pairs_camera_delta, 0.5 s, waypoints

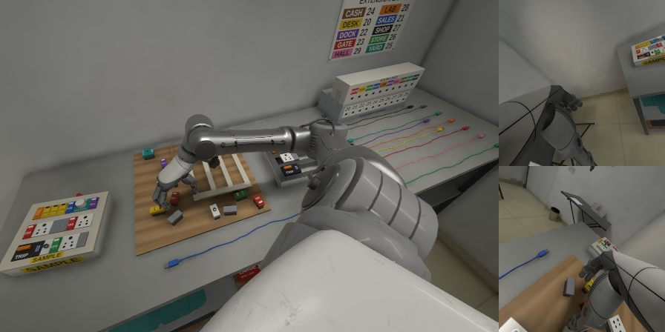R -214 101 665, 0 69 72, -85 38 -37, 75, tips 11 5 134, 25 97 136, 7 96 135, -11 44 71. L -622 454 21, 0 70 72, 79 44 -42, 104, tips 9 10 133, 25 -112 135, 6 -113 135, -11 -113 131. Base. Head -52 46. Camera 642, 0 -70 -72

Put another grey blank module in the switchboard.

R: position x=-26 y=+30 z=-8 rotation rx=+0.0 ry=-13.9 rz=-15.0 grip=+1 thumb thumb_x=+0 thumb_y=+0 thumb_z=+1 index index_x=+0 index_y=+0 index_z=+0 middle middle_x=+0 middle_y=+0 middle_z=+0 ring ring_x=+0 ring_y=+0 ring_z=+0 | L: position x=+0 y=+0 z=+0 rotation rx=+0.1 ry=+0.0 rz=+0.0 | base forward=+0 left=+0 turn_left=+0.0 | head pan=+0.1 tilt=+0.0
